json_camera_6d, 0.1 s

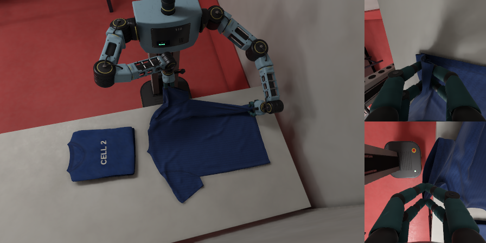R -79 -207 1394, -5 38 92, 23 91 -36, 0, tips 19 -4 130, 19 5 131, -19 8 132, -19 -7 133. L 413 -80 1474, -26 -2 97, 19 98 7, 0, tips 19 4 131, 19 -10 133, -19 1 129, -19 14 130. Base. Camera 1362, 5 -37 -93
{"right": {"position": [-0.079, -0.207, 1.394], "rotation": [0.973, -0.191, 0.129, 0.226, 0.905, -0.360], "gripper": 0.000, "thumb": [0.019, -0.004, 0.130], "index": [0.019, 0.005, 0.131], "middle": [-0.019, 0.008, 0.132], "ring": [-0.019, -0.007, 0.133]}, "left": {"position": [0.413, -0.080, 1.474], "rotation": [0.947, -0.201, 0.249, 0.188, 0.979, 0.074], "gripper": 0.000, "thumb": [0.019, 0.004, 0.131], "index": [0.019, -0.010, 0.133], "middle": [-0.019, 0.001, 0.129], "ring": [-0.019, 0.014, 0.130]}, "base": [0.000, 0.000, 0.000]}

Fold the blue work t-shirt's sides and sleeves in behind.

{"right": {"position": [-0.078, -0.210, 1.378], "rotation": [0.973, -0.190, 0.132, 0.226, 0.906, -0.357], "gripper": 0.000, "thumb": [0.019, 0.018, 0.115], "index": [0.019, -0.031, 0.104], "middle": [-0.019, -0.030, 0.104], "ring": [-0.019, 0.033, 0.103]}, "left": {"position": [0.413, -0.080, 1.474], "rotation": [0.947, -0.201, 0.249, 0.188, 0.979, 0.074], "gripper": 0.000, "thumb": [0.019, -0.022, 0.115], "index": [0.019, 0.030, 0.104], "middle": [-0.019, 0.029, 0.105], "ring": [-0.019, -0.018, 0.111]}, "base": [0.000, 0.000, 0.000]}
